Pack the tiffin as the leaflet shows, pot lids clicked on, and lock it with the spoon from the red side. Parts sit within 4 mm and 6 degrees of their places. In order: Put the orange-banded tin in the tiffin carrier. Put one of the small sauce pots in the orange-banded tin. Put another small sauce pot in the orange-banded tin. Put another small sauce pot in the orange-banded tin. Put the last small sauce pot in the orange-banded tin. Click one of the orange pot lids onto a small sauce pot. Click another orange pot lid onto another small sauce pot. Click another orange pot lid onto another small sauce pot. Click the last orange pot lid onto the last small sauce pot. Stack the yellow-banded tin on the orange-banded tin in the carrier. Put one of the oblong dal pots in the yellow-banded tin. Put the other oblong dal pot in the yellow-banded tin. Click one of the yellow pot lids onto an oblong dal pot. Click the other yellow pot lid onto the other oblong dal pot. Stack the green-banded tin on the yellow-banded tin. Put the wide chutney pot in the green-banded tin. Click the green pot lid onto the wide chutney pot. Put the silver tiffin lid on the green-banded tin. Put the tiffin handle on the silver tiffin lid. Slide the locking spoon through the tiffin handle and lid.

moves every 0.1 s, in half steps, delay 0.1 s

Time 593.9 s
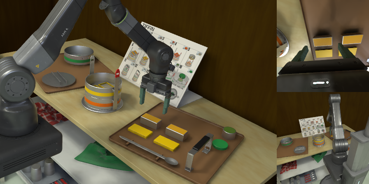C528 R535684560499600500581501442098e474557545

hold
hold
R498498499
hold
R496498500
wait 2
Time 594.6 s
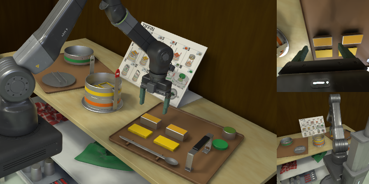C528 R535684560500600500581501442098e474557545

hold
R498510499
R498526499
R498546499
R497560501
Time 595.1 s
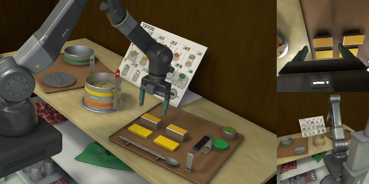C528 R535688560500600500581501442098e477560547

R497556501
R498540499
R498518499
R498504499
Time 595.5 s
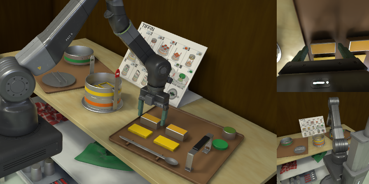C528 R535699560499600500581501442098e482565550

hold
R500498500499500497468
hold
R498500499500500500500
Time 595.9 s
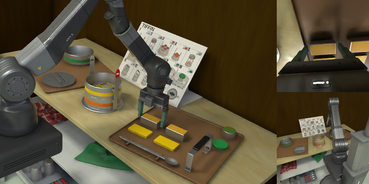C528 R535700560500600500581500442098e482565550

R498500499
hold
hold
hold
hold
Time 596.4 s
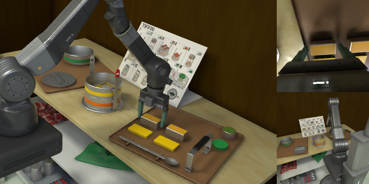C528 R535700560500600500581500442088e482566550

hold
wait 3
R498484499
R495466502
R482440516500504500500
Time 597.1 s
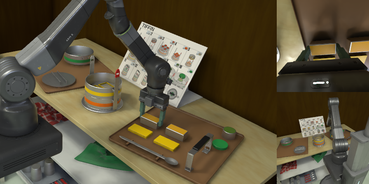C528 R535698560500600500581500442079e480563549

R468424530500506500500
R457418545500508500500
R451424553500508500500
R449432563500508500500
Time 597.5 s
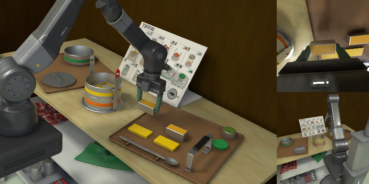C528 R529684566500600500579500439079e470556549

R447438569500508500500
R442450575500508500500
R437460578502508501500
R431474575502508501500
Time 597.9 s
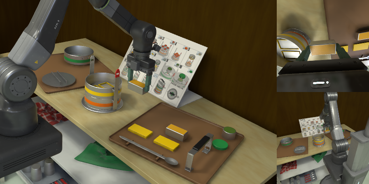C528 R516670583501600499574499433079e454548552

R427484571502508501500
R419494563500508500500
R417500554500508500500
R427502539501506503500
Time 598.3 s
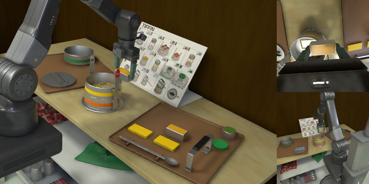C528 R502667597501600500571499429079e447547555

R444502524501506503500
R465502511
R481500503
R492498499
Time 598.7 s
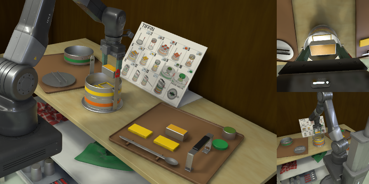C528 R489668604500600500567500426079e441546557

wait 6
R501498498
hold
R499498497
hold
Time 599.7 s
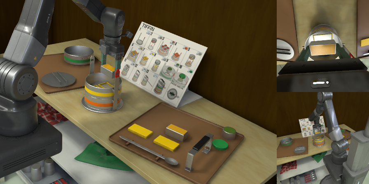C528 R488668604500600500568500426079e441546557

R499500497
R499514497
R499532497
R499554497
R499566497501500498500
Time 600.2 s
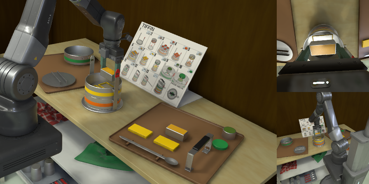C528 R488675604500600500568500426079e443548561

R499554497
R498534499
R499516497
R501506498500500500510
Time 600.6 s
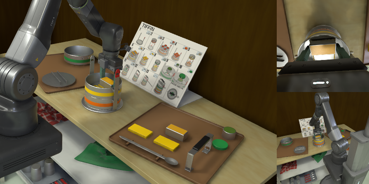C528 R488684604500600500567500426079e446552566

R501502498
hold
hold
R498500499
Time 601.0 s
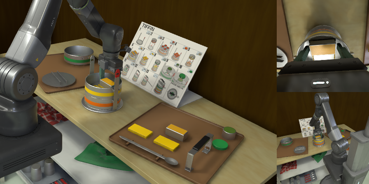C528 R489685604500600500568500426089e446553566

hold
hold
hold
R499484497
R501464498
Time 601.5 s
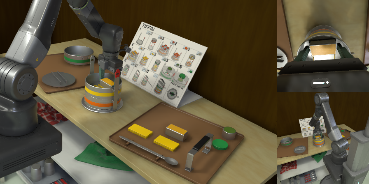C528 R488685604500600500567500426089e446552566

R503442497
R509430493
R530444480500498500500
R554468464500496500500
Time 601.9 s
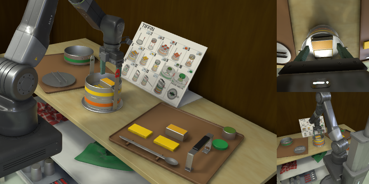C528 R490672603501600500568500426089e443547558

R571490450500494500500
R577502441500494500509
R579512436500494500500
R578514433500494500500
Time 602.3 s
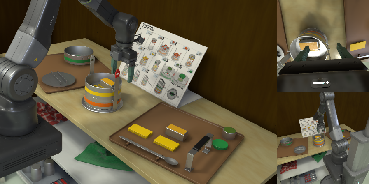C528 R506671592500600500571500429089e452548554

R576514432500494500500
R574514432499494497500
R574514432499492497500
R573512431500492500500
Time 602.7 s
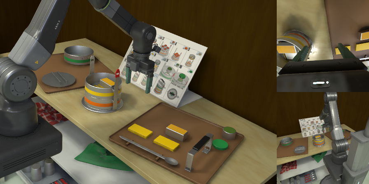C528 R521674578500600500574500432098e460551551

R573514429500494500500
R573516429498494499500
R573516431499494497500
R572516433501494498500
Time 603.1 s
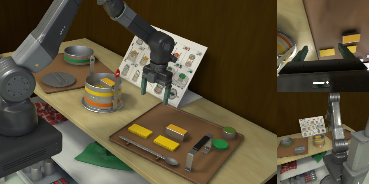C528 R537677563499600500577500437098e472556545

R569518434500494500500
R564522436498494499500
R552520448
R538514462501496498500
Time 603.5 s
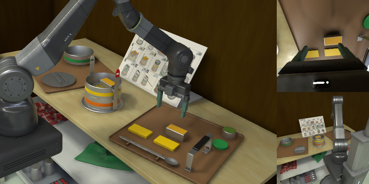C528 R554682546500600500580500441098e485564538

R521508476
R509504489
hold
R500498500
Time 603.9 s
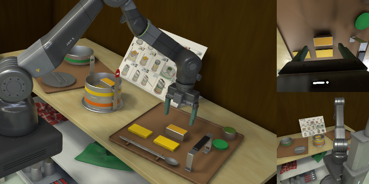C528 R559684542500600501581500442098e488566537

R498498499
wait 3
R497498503
hold
hold
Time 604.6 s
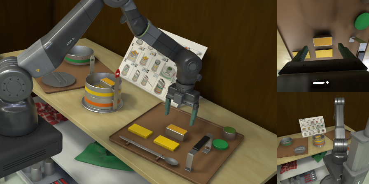C528 R559684542500600500581500442098e488566537

hold
R497510501
R497524501
R498546499
R498560499
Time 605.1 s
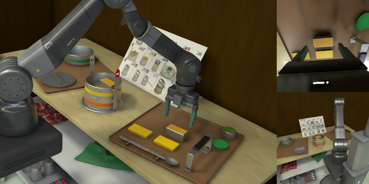C528 R559687542500600500581500442098e489567537

R498556499
R497540501
R497518501
R498504499
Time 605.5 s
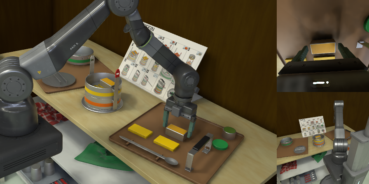C528 R559699542500600500581500442098e494574539

R498498499
R498498499500500500468
R497498501
hold
